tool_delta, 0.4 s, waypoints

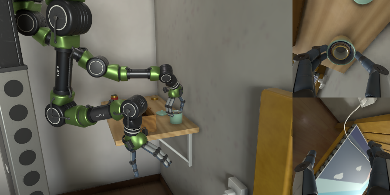R -7 493 794, 46 86 -21, 78 -50 -36, 126, tips 0 -75 146, 12 74 147, -12 74 147. L 140 456 1281, -1 100 0, 76 1 65, 65, tips 0 41 145, 12 -40 147, -12 -40 146. Base. Camera 515, -1 27 96, 100 5 0

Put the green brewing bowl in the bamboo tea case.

R500500500i500500500m500500500 L502498474500500500485t500486498i500510499m500511499 B500500500
